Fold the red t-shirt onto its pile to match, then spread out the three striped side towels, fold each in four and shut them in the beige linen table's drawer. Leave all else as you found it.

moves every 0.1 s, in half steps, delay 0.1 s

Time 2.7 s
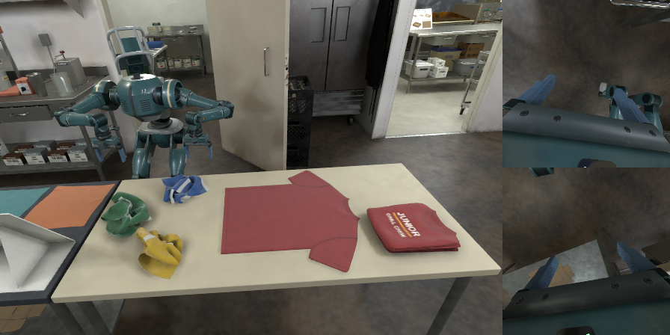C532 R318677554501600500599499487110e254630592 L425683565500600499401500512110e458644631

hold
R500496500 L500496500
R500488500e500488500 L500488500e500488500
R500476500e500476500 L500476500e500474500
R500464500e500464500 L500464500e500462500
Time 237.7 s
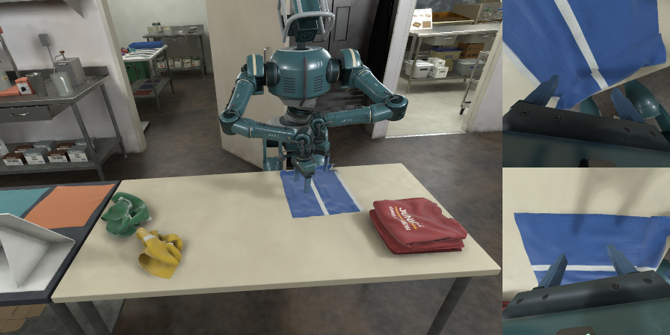C532 R545673478500600500464500593075e477612510 L562673516501600500414500550103e636608514

R522504472500482500500 L489502505500466500500
R527508475498478500500 L491508505500466500500
R531512478498476500500 L491512505500466500504
R533516478500474502500 L489514505500466500500
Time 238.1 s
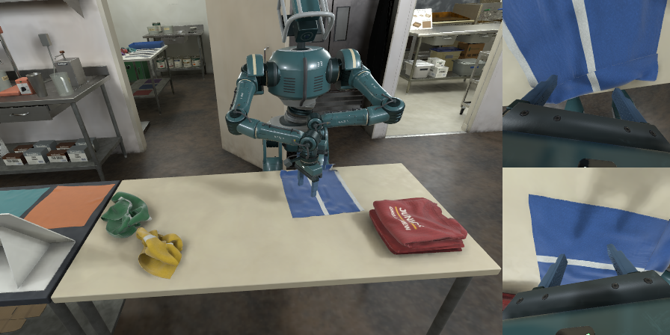C532 R550675472500600500450500586075e485612508 L560675517501600501404501526106e634611514

R537520476500472502500 L491514505500466500500e492512503
R541522477500472500500 L494516503498466500500e494512503
R541522481498472500500 L494518503498466500503e495518505
R534518486498476500500 L496516503500472500500e495516505
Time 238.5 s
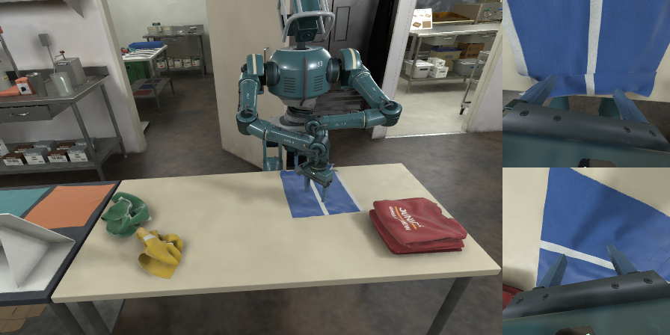C532 R559679468499600500433499574075e496612507 L558678518501600500400501501109e632614515

R524512489500482500500 L496510501500480500500
R511506493500490500500 L498506502500490500500
R504502499
hold
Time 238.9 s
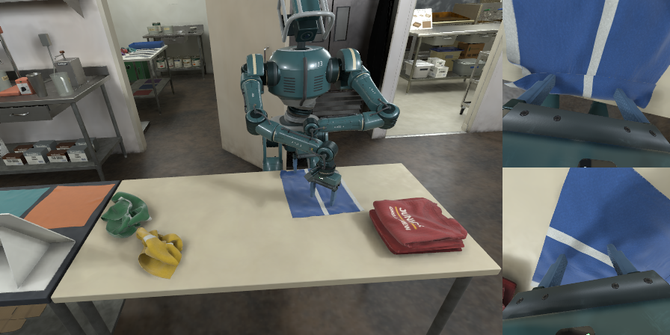C532 R562681466499600500426499568075e501612507 L558680518501600500400501491109e631616516

hold
L500502496500492502500
L500506496500486502500
L500504498500488502500
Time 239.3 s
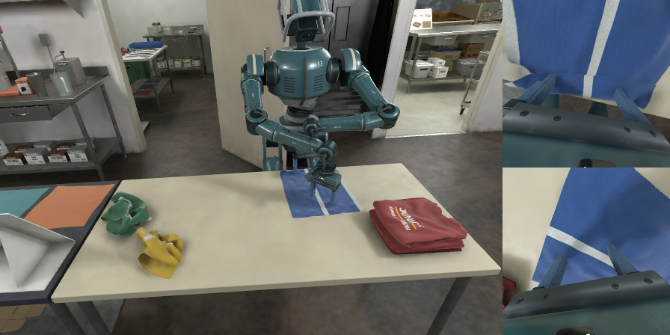C532 R562681466499600500427499568075e501612507 L558680518500600500401500487109e632616516

hold
L500500500
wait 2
L500502500
hold
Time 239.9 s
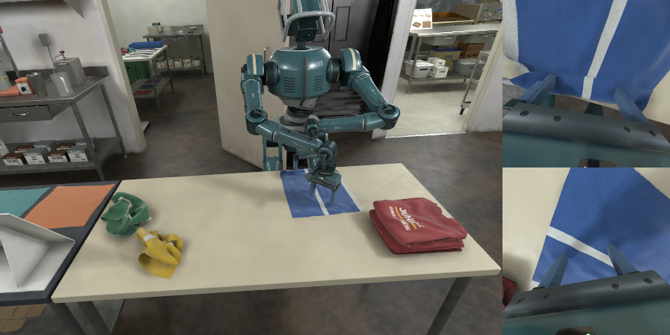C532 R562681466499600500427500568075e501612507 L558680517499600500401499484109e632617516

L500502500
L500502500
L500502500
L500502500
L500502500
